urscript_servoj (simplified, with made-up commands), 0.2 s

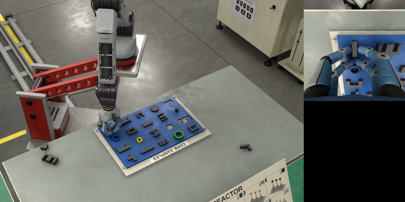R joints 86 38 126 -1 17 -127, 302 -434 29, -1 1 -100, 75 66 0, 14, tips 19 -14 146, 18 16 146, -18 9 143, -18 -9 144. Torso joints 421. Base. Camera 644 -1684 1443, -9 72 -69, 99 13 1
servoj([1.5095, 0.6637, 2.1930, -0.0158, 0.2941, -2.2176])
rq_move(227)
set_thumb([0.019, -0.014, 0.146])
set_index([0.018, 0.016, 0.146])
set_middle([-0.018, 0.009, 0.143])
set_ring([-0.018, -0.009, 0.144])
set_torso([0.421])
set_base([0.000, 0.000, 0.0000])

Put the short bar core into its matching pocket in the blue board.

servoj([1.5181, 0.6420, 2.1957, 0.0003, 0.3055, -2.2241])
rq_move(186)
set_thumb([0.019, -0.026, 0.146])
set_index([0.018, 0.027, 0.146])
set_middle([-0.018, 0.022, 0.145])
set_ring([-0.018, -0.022, 0.146])
set_base([0.000, 0.000, 0.0004])
